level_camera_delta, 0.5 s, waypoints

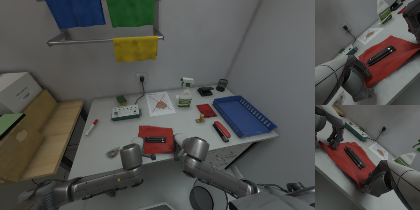R 112 642 316, 0 100 0, -30 0 95, 0, tips 17 43 135, 25 53 135, 8 50 135, -11 52 132. L -93 650 302, 0 100 0, 6 0 -100, 34, tips 14 -25 134, 25 -76 136, 6 -75 135, -11 -76 132. Base. Head -11 43. Camera 1412, 0 68 73, 100 0 0

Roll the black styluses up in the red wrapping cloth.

R500500500t504533484i495482492m498492495r500500500 L500514503500500500501t500500500i501500500m500500500r500501500 B500500500
